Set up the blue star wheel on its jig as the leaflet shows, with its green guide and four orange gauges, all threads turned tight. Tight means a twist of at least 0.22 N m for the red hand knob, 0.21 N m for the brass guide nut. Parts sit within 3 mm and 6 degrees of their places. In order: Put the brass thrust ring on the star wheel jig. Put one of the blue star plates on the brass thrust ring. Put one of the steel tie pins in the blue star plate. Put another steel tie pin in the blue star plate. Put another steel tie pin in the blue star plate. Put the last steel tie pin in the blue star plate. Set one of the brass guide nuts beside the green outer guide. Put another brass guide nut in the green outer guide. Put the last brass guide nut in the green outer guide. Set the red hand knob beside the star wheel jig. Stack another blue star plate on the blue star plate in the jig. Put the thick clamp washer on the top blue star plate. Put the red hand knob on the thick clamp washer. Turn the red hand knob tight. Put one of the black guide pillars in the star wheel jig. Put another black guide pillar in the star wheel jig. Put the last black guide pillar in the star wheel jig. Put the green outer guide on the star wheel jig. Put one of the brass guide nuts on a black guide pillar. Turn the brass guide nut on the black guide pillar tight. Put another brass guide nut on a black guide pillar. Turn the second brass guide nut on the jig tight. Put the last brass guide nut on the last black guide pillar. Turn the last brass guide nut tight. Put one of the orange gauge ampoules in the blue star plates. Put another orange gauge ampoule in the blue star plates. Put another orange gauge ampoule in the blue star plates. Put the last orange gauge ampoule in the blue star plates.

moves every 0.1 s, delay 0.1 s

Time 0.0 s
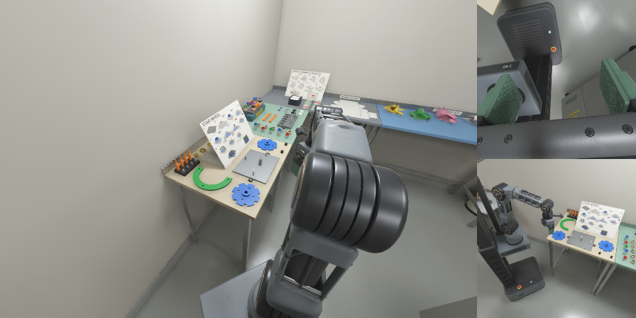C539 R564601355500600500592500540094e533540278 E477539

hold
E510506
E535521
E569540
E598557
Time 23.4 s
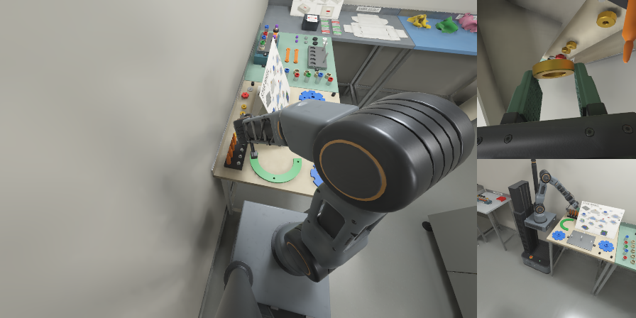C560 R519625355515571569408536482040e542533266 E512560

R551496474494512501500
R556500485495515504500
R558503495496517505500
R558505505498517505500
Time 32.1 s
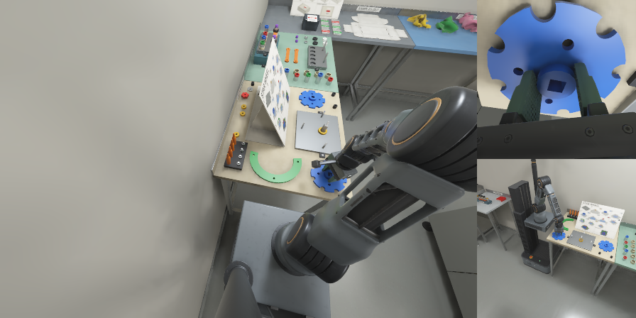C560 R598655318500600500478500598041e569538276 E512560

R503469521
R504469532
R506472542
R506477548
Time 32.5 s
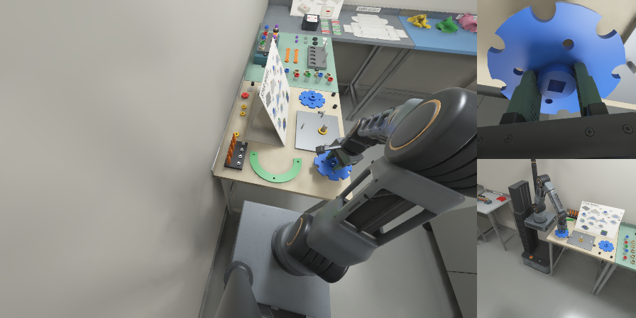C560 R599643328500600500478500598041e566536274 E512560

R507481550
R507485550
R507488550
R507491551
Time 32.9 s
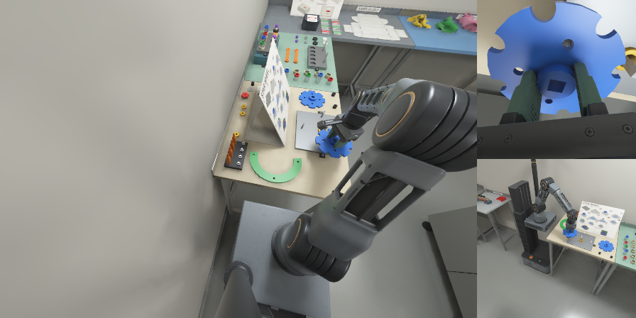C560 R602635352500600499478501598041e569542287 E512560

R507493552
R506496549
R505499542
R504502529
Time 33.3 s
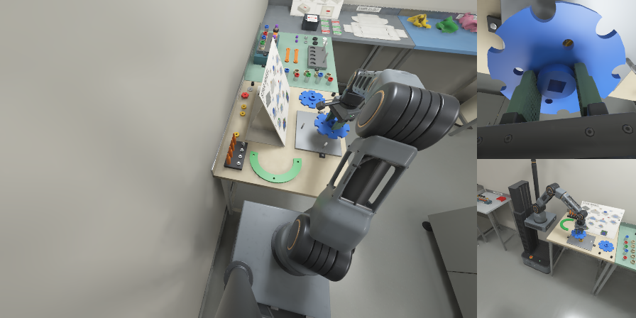C560 R605633372500600499478501598041e573553300 E512560

R503504516
R502503507
hold
R500499500
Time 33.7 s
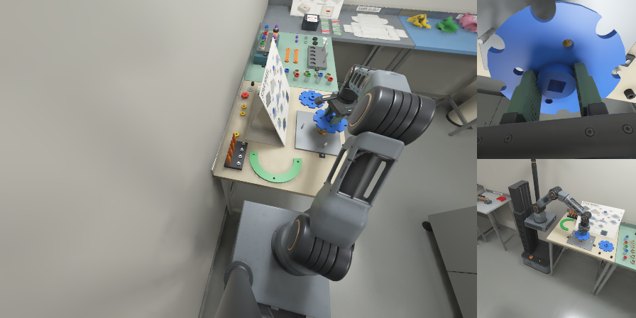C560 R606634377500600500478500598041e574556304 E512560

hold
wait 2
R500504500
R499510500
R499514500
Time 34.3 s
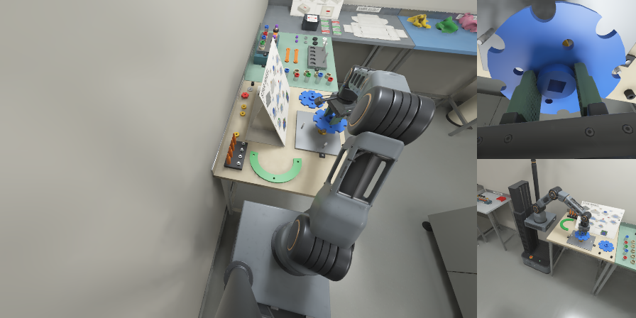C560 R606636377500600500478500598041e574556304 E512560

R500516500
R500517499
R500517500
R500517500
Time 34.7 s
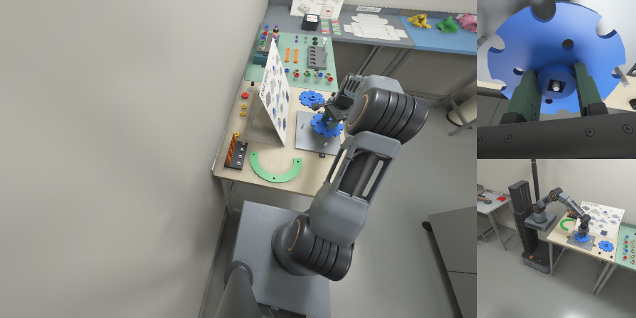C560 R605644376500600500478500598041e575559306 E512560

R500517500
R500515499
R500512500
R500506500
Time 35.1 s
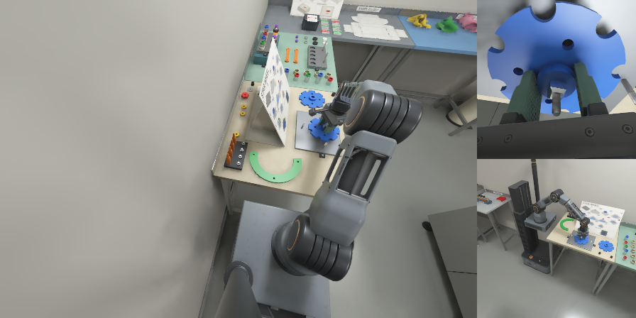C560 R605650376500600500478500598041e576561308 E512560

hold
hold
R500500500500500500510
hold
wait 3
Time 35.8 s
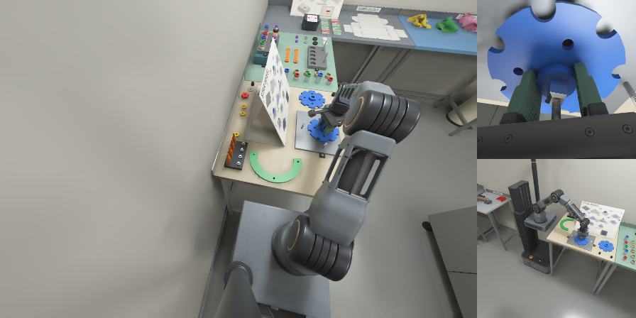C560 R605651377500600500478500598044e576562308 E512560

hold
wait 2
R499496499500500500474
R498493499
R495492499500499501500
